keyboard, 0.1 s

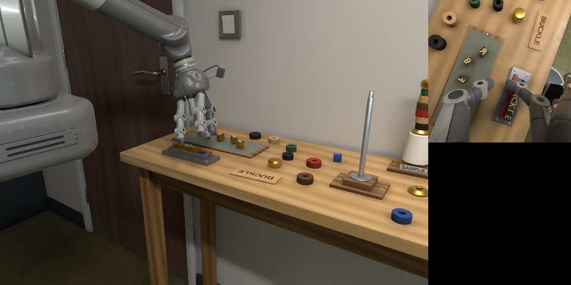R -22 277 927, 32 93 -17, -32 -6 -95, 23, tips 0 -24 176, 30 124 157, 0 22 178, -30 124 157. Camera 348, -1 32 95, 100 2 0

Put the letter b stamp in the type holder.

> d17 f2 w14 q8
